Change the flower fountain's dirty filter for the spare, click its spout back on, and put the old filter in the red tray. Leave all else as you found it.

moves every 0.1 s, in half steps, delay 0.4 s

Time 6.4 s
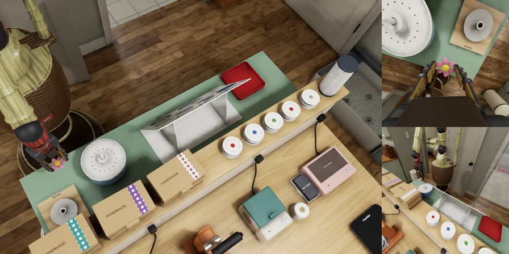C563 R393807358500600501445501417048e365646401

R498522503500500500514
R499510502
hold
R500498500
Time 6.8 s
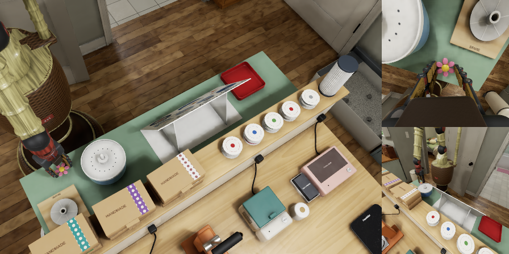C563 R393819358500600500445500417048e370654394

hold
hold
hold
hold
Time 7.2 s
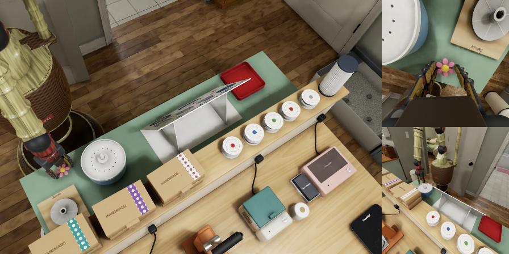C563 R393821358500600501445501417061e371655393

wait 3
R500498500
hold
hold
R499496502
R499492502
R499468502
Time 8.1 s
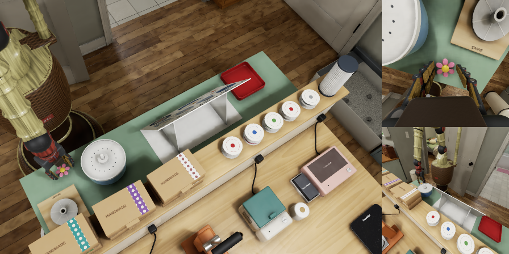C563 R393821358500600501445501417062e371655393

R499440502
R499408502
R500392503
R515386504
R532396508500502500494
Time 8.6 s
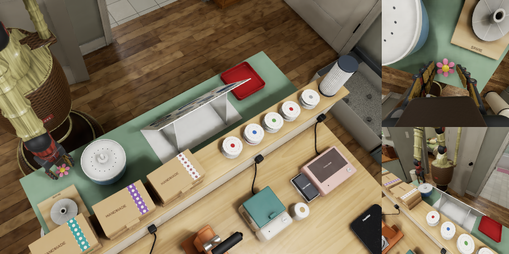C563 R393819358500600501445501417062e370654394

R560420512502514501500
R584448516502526501500
R603474518502532501500
R609492520501532498500
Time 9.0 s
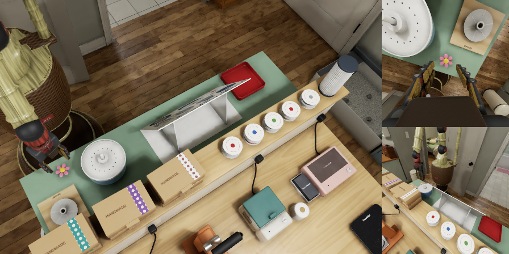C563 R394799359501600500445500417062e362642407

R609500523502530497500
R602502523502528497500
R576508517500522497500
R545516510500512497500
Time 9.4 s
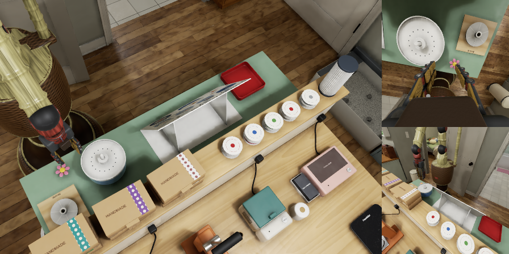C563 R410787361499600499433499426056e366638414

R519512505
hold
hold
R497498500
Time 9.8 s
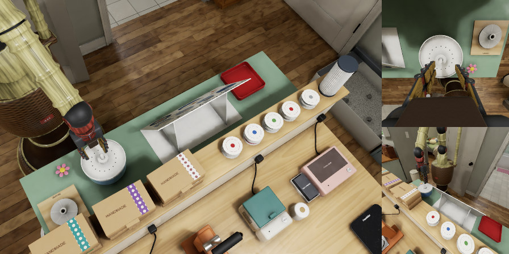C563 R431788365499600499419499441056e376642413

R499502502
R500516500
R498532499
R497544500
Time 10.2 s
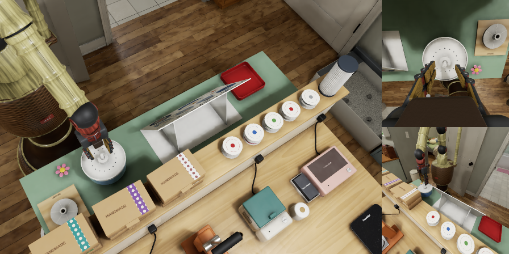C563 R434790366500600500418500442056e378643412

R497548500500502500460
R497544500500502500460
R497534500500500500460
R497518500
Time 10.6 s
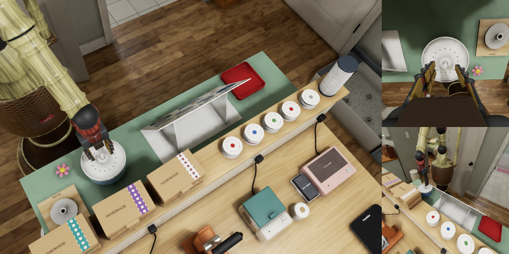C563 R434795366500600500418500442056e382646410

R497504500500500497460
R497496500500500497460
R496496502500500500490
R497496500500500500490
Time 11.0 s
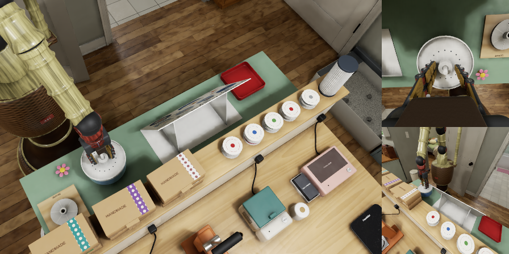C563 R434803366499600500418500443051e385650407

R497498500500500500490
R497496500
hold
hold
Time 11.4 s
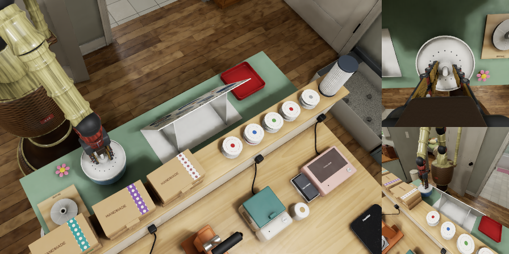C563 R434804366500600500418500443039e385651407

hold
hold
hold
hold
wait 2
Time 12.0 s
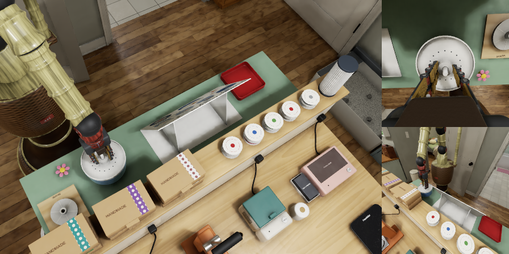C563 R434804366500600500418500443039e385651407

R496496499
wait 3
R497472500
R497448500
R497430500
R496426502
R497434500
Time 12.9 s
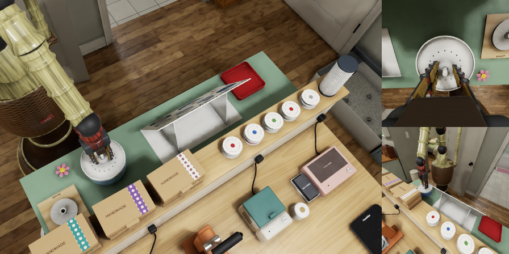C563 R434804366500600500418500443039e384650407

R498446499
R498468499
hold
hold
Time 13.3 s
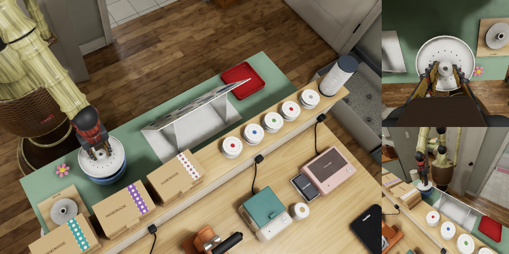C563 R434792366500600500418500443039e379644411

hold
hold
R525494491
R555496480
